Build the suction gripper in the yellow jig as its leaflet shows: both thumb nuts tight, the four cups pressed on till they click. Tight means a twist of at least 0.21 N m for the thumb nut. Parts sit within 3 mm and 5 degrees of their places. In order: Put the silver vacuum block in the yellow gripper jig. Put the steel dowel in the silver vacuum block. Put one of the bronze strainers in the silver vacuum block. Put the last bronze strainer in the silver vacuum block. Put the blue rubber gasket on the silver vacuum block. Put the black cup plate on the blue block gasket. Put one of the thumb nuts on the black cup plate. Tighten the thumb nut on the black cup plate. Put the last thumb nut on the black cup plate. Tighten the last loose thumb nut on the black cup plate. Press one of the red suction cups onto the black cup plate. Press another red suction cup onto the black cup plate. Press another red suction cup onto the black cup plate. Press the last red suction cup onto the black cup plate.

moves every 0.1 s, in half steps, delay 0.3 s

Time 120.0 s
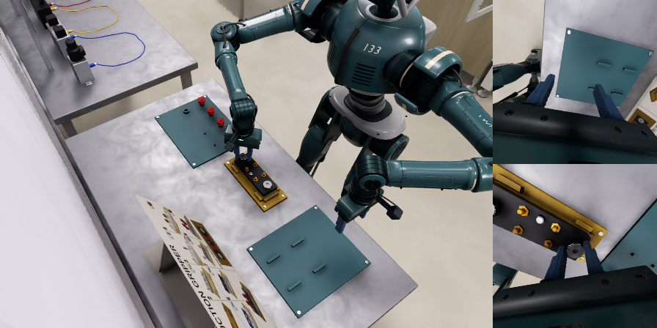C552 R498746449500600500401500516026e483681522 L570721375500600500418500442069e645659372

hold
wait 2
R502500500500548500500
R502500500500596500500
R502500500500614500500
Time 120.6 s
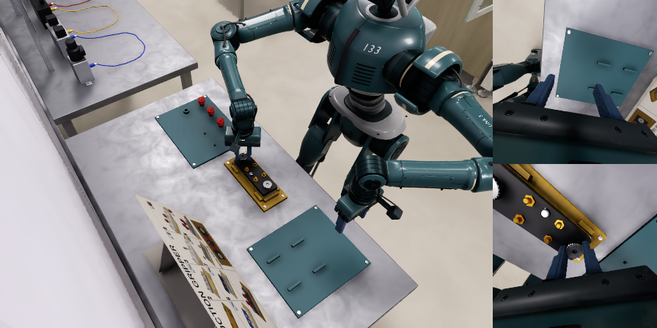C552 R498746449500600500400500503026e483680522 L570721375500600500418500442069e645659372

R500500500500614500500
R500500500502614500500
R500500500502616500500
R500500500502614500500
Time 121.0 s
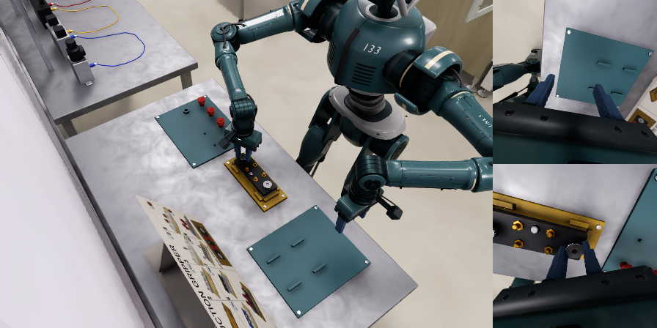C552 R498746449500600500417500555026e483682522 L570721375500600500418500442069e645659372

R500500500502614502500
R500500500502614502500
R500500502500614500500
R500500502500616500500
